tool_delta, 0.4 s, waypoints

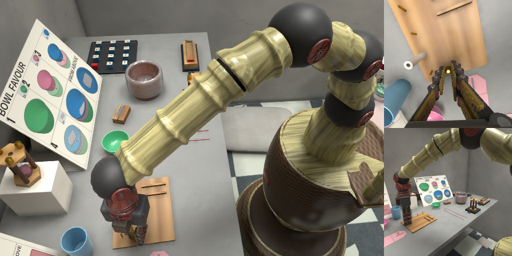R -144 769 288, 0 100 0, 99 0 -14, 13. Camera 801, 0 77 64, 100 0 0

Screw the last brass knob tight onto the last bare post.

R512501394503499496487
